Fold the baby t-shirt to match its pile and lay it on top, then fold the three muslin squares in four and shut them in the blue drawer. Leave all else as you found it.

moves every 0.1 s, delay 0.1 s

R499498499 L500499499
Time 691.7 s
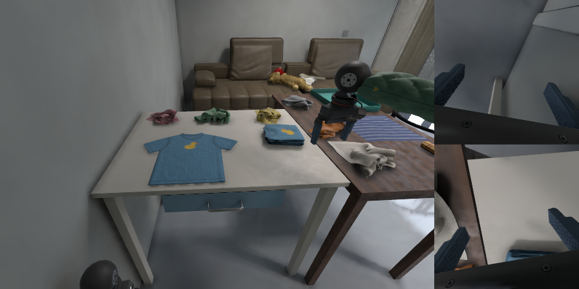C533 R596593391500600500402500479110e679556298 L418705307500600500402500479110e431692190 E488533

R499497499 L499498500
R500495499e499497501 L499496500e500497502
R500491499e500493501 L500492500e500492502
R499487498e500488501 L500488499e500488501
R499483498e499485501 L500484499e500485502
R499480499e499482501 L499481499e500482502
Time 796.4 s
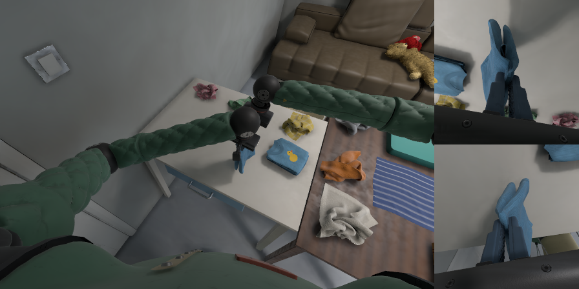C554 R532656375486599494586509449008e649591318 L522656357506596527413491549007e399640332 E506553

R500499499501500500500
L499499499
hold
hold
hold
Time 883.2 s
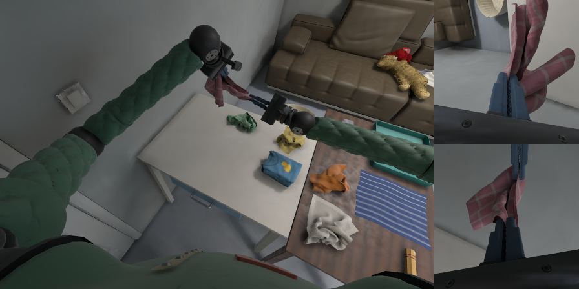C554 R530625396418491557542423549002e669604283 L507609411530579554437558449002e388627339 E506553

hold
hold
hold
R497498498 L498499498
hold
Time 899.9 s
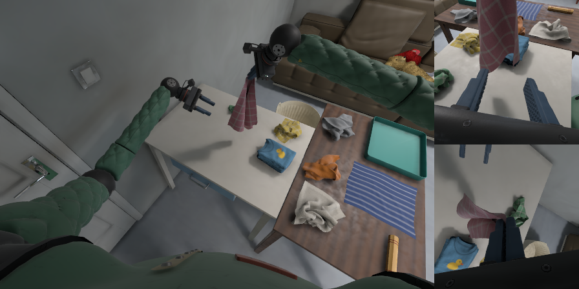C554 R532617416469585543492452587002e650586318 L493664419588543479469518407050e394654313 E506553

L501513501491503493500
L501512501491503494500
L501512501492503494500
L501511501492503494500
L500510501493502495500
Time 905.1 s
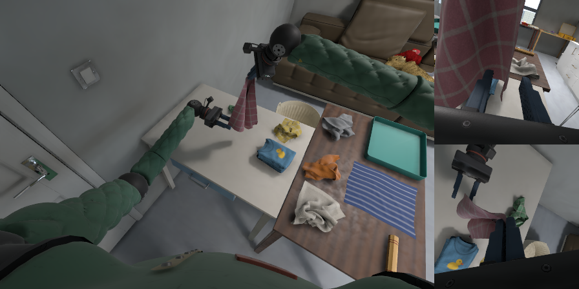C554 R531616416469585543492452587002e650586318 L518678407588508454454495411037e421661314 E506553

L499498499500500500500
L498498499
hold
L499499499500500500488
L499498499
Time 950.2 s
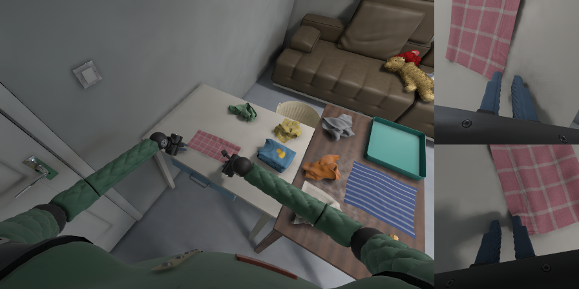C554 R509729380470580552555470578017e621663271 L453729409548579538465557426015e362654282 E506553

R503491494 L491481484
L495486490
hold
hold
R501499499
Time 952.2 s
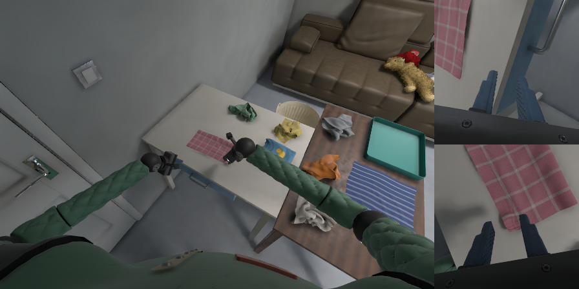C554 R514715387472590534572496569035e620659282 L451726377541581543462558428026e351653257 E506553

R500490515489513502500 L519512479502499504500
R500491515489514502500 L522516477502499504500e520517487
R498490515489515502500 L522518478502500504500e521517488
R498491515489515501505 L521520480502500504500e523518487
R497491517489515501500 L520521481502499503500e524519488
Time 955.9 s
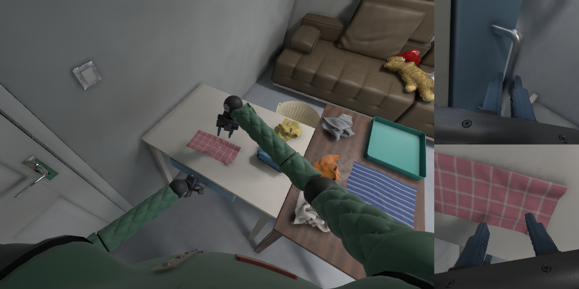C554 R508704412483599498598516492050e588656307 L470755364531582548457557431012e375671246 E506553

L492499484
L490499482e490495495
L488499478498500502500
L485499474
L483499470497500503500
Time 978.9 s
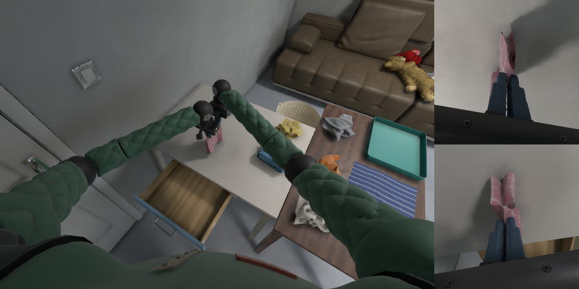C554 R499696422490598484587501450002e572645322 L489697404510598516413500550004e382642319 E506553

hold
hold
hold
hold
hold
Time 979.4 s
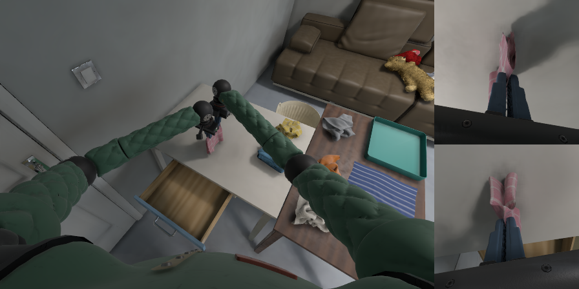C554 R499696422490598484587501450002e572645322 L489697404510598516413500550004e382642319 E506553

hold
hold
hold
hold
hold
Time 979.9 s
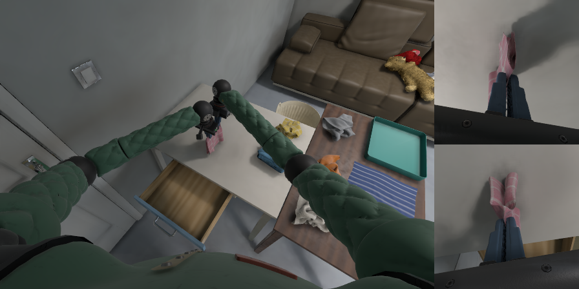C554 R499696422490598484587501450002e572645322 L489697404510598516413500550004e382642319 E506553

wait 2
R499497496 L498497497
R497496493e499494506 L495496494e497496501
R493495489e503492506 L492495490501500501500
R490494486501501501500e501496504 L489494486
R487494483e496502499 L486494483501500501500
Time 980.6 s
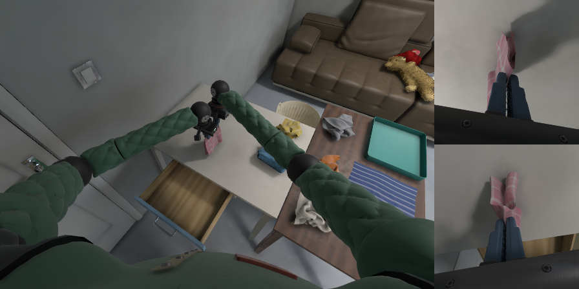C554 R496695418489598485586501449002e574644322 L485696400509598517413499550004e377641317 E506553

R485494481 L484494481
R483494479500500501500 L483495479501501502500
R483496479501501502500 L483496479
R481498478 L481498478500500502500
R479499477501500502500 L479499477501500502500
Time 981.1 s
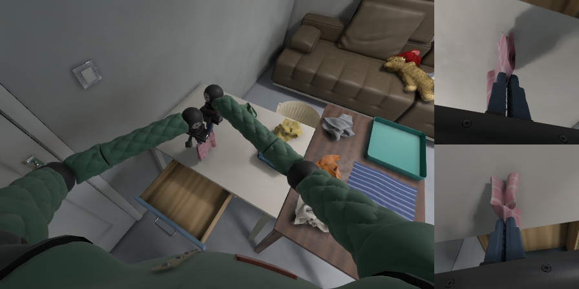C554 R487694408487598486586504448002e574649317 L476694390507598519414496551004e367639311 E506553

R475499472501500502500 L475500472501500502500
R472499470501501502500 L472499470501500502500
R468500466501501502500e493505496 L468500466501500502500
R467501465501501503500e494503497 L466501465501500502500
R467501466501500503500e489506493 L466502465501500503500
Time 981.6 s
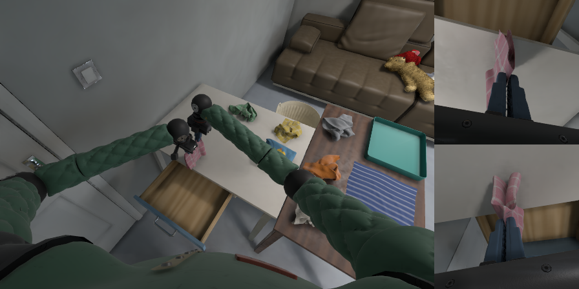C554 R473694394484598488585507448002e572654313 L462694376504598521414493551004e354635301 E506553

R466501466501500503500 L466502466
R466502466501501502500 L466502467501500502500
R467502469501501502500 L467502470501500503500
R469502472501501503500 L469503472501501503500
R472503476502501503500 L471503476501501502500
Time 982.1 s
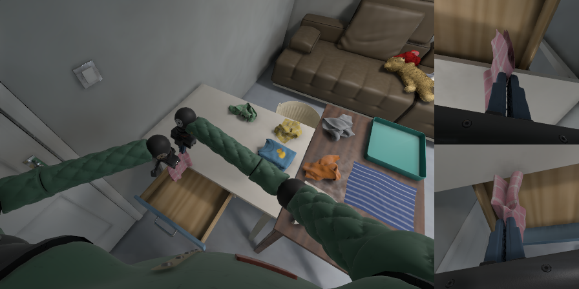C554 R453696377479597490584513447002e565660306 L443696359499597523415487551004e335624285 E506553

R474505479 L473505479501500502500e480480484
R474508481501500502500 L474508481501500502500e482481486
R475512484501501502500 L474512484
R475515485501501502500 L474515486501501502500
R476517487501501502500 L475518487
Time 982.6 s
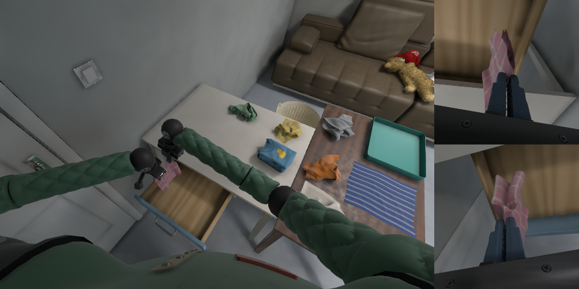C554 R439702367476597493583516446002e557664302 L428702350497597525416484551004e326614276 E506553

R478519489501501502500 L478519488501500502500
R481519490 L481520490
R485520492501500501500e482503492 L485520492501500501500
R489520495502500501500 L487520495501500501500
R490521496501501502500 L490521496501500502500
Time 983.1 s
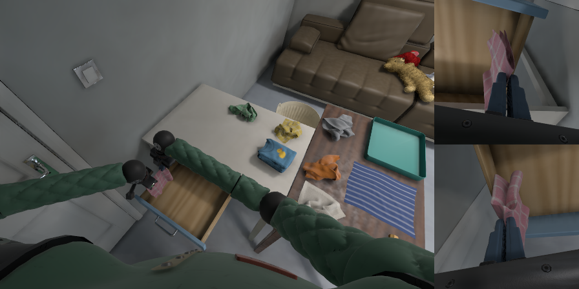C554 R430713363474596494582519446002e550666297 L418713346495596527416481551004e323611271 E506553

R492521497 L491522497
R493521498501500501500 L493521497
R495517498 L495517498
R497512498 L498512498
R499505498 L499505498
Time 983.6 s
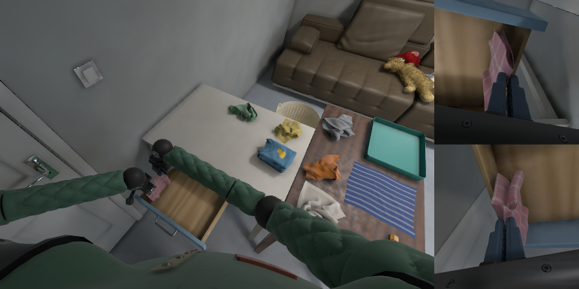C554 R426724363473596495581520446002e547667295 L415724346493596527416480551004e325615269 E506553

hold
hold
hold
hold
hold
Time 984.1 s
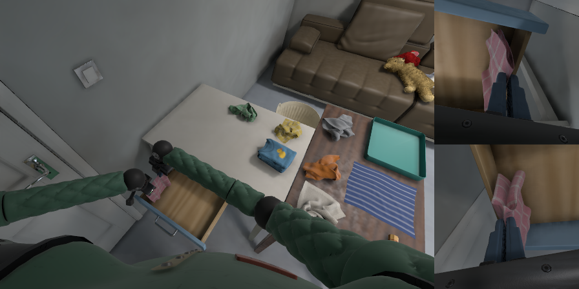C554 R426724363473596495581521446002e547667295 L415724345493596527416480551004e324615269 E506553

hold
hold
hold
hold
hold
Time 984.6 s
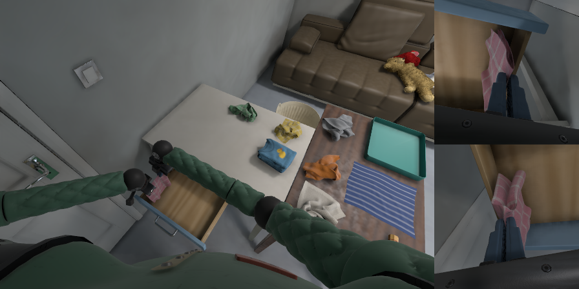C554 R426724363473596495581521446002e547667295 L415724345493596527416480551004e325615269 E506553

hold
hold
hold
hold
hold
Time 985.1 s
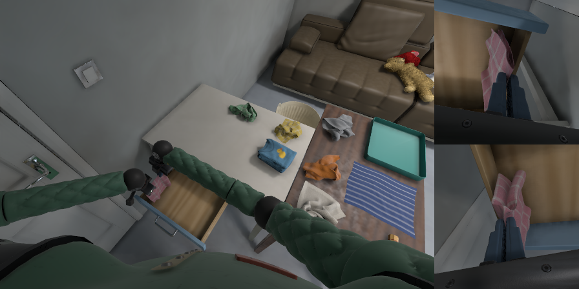C554 R426724363473596495581521446002e547667295 L415724345493596527416480551004e325615269 E506553

hold
hold
hold
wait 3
R500500500 L500500500501500501500
R499502501501500501500 L499502500
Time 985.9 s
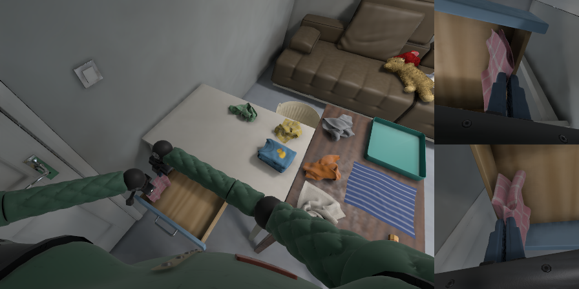C554 R426724363473596495581521446002e547667295 L415724345493596527416480551004e325615269 E506553

R498503501 L498504500501500501500
R499504500501501502500 L498505500501500502500
R502504498501501502500 L502504498501500502500
R506504496502500503500 L505504496501500502500
R509503494502500503500 L509504494502500503500
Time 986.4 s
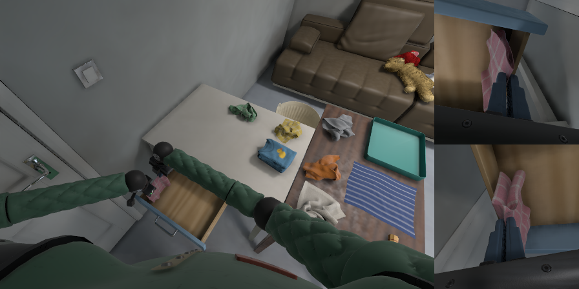C554 R425727363471596497580523445002e547668294 L414727346491595529417477551004e326617269 E506553

R512504492502500503500 L512504493502499504500
R514505491502501504500 L515504491502499504500
R516506490503501504500 L516505490503500504500
R517507489503500504500 L517507488503500504500e512517502
R517508488502500504500 L517508488503499504500
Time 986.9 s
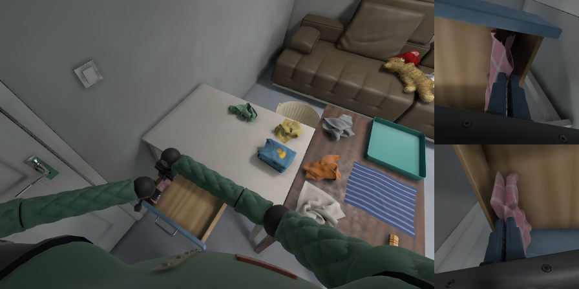C554 R431730359465594501578530446002e556672288 L420730342485594532418470549004e330624268 E506553

R517509489502501504500 L517509489503499504500
R517511489503501505500 L516511489503500504500
R515512489503500505500 L515512489502500504500
R515514490503500504500 L516514489502499504500
R514515491502500504500 L515515490503499504500
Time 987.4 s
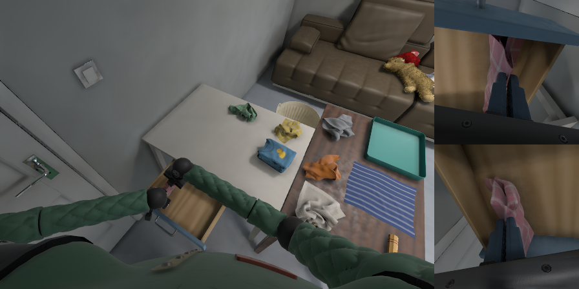C554 R440737354457590506575539447002e568677278 L429737336477590537420461547004e339637267 E506553

R515516491502501504500 L514516491503500504500
R514516491503501504500 L513516491503500504500
R512516492503501504500 L512516492503500504500
R511517493503500504500 L511517492502499504500
R510516493502500504500 L510515494502499504500e516515502
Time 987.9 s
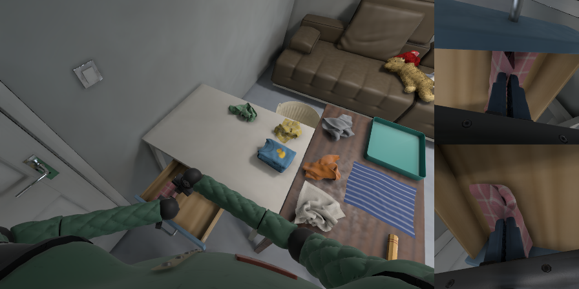C554 R446745350452587510572546448002e574679271 L435745332472587541423454544004e345645266 E506553

R510516493502500503500 L510515494502500504500e515513502
R509514495502500503500 L509514494502500503500e513512501
R507513495 L507513495
R506512495501501502500 L506513495501500501500
R505509496 L505509496501500501500
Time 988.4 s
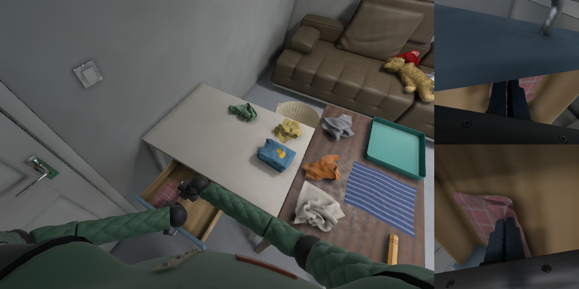C554 R450754347447584513569552450002e578680265 L439754330466584543425449542004e353653265 E506553

R505507497 L504507496501500501500
R503503499 L502503498
hold
hold
hold
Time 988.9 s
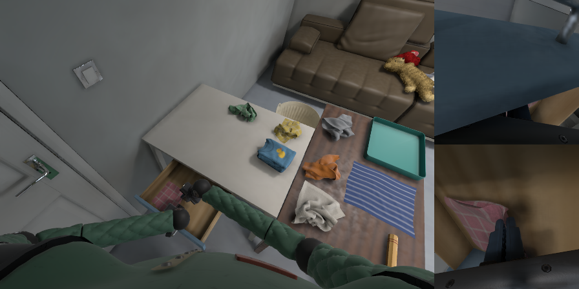C554 R452757346446583513569552449002e578680264 L440757329466583544426447541004e355654265 E506553

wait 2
R499495500 L499495500
R498490501 L498491501
R495484503 L495485502
R493479504 L493480504
R491475505 L491475505499500500500
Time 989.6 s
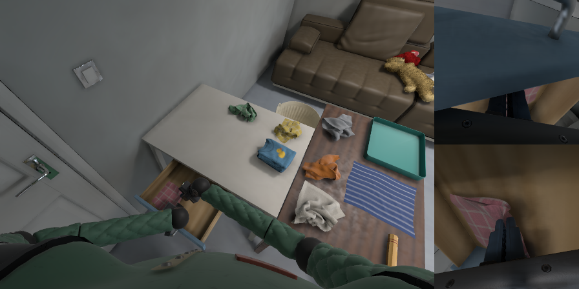C554 R450754347446583513569552449002e578680265 L439754330466583544426447541004e353653265 E506553

R491473505500499499500 L490473506499500499500
R490472506 L489471507e484482507
R489471506 L490472506e485482508
R488471507 L488471507500500500500
R488471507499500500500 L488472507
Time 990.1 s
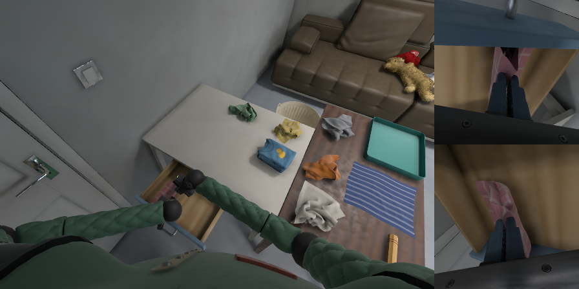C554 R445741350447584513570551450002e575679269 L434741333467584543425449542004e345645267 E506553

R487471508499500499500 L487470508
R486469508 L486469508500500499500
R484468509 L484469509
R484468510e484493521 L483469510499500500500
R483471511 L483471511
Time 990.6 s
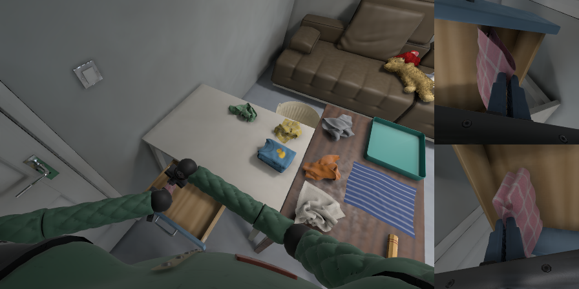C554 R437724356448585512570550449002e568677277 L426724338468585543425450542004e335632268 E506553

R482473512500500500500 L482473512500500500500
R481476511 L481476512
R479475512 L479475512
R478476514 L477476513e485473505
R477478514 L477479514e486474505
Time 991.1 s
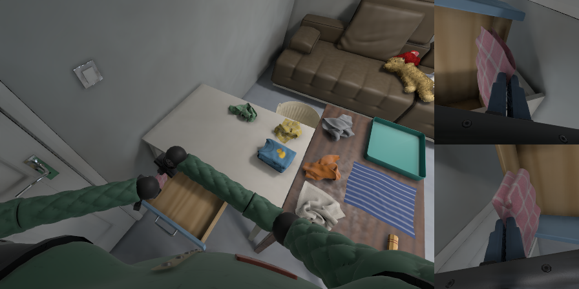C554 R427712362448585512570550449002e561674284 L416712344468585542425450543004e328622269 E506553

R477483515 L477483515e487476503
R478488514 L478489514
R478494513 L478494513
R479497513 L478498513
R481501511 L481501512
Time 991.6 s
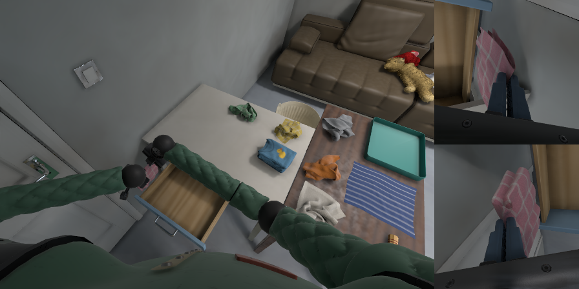C554 R415705369448585511570550449002e549669292 L404705352468585542425450543004e322610270 E506553

R486504508 L486504509
R493510505 L492510504
R498516502 L497517500
R500524499e494497504 L501525499
R500528499e499492512 L500528499
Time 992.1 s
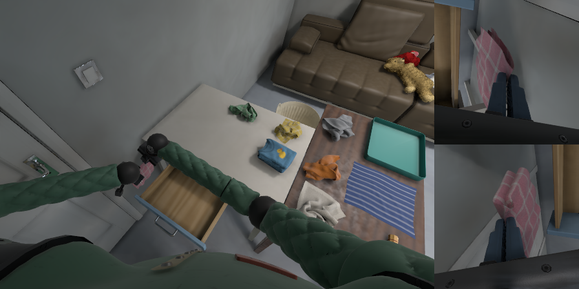C554 R409710374448585511570550449002e542667295 L398710356468585542424450543004e322609269 E506553

R501525500e498492512 L500525499
R501518500 L500518499
R501508499 L501509499
R501501498 L501502498
R501498498
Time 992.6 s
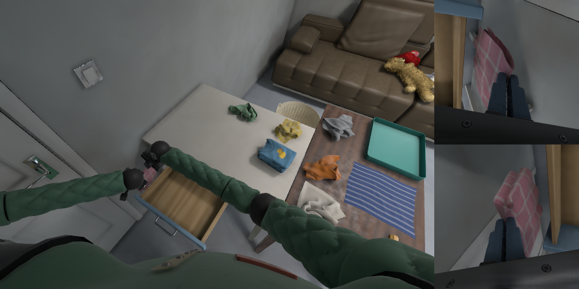C554 R409722374448585512570550449002e543665297 L397722356468585542425450543004e325616269 E506553

hold
hold
hold
hold
hold
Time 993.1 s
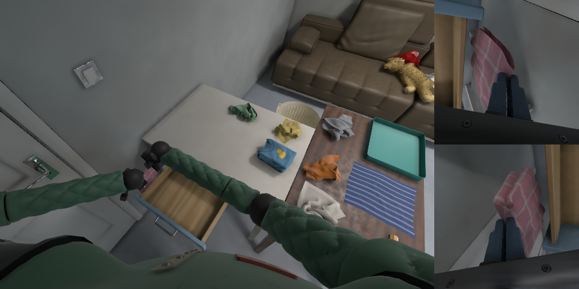C554 R409722374448585512570550449002e543665297 L397722356468585542425450543004e325616269 E506553

hold
hold
hold
hold
hold
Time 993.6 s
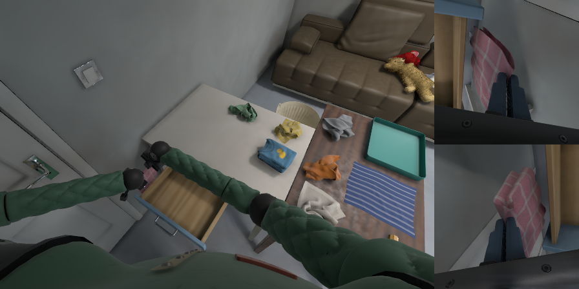C554 R409722374448585512570550449002e543665297 L397722356468585542425450543004e325616269 E506553

hold
hold
hold
hold
R503500498 L503500498
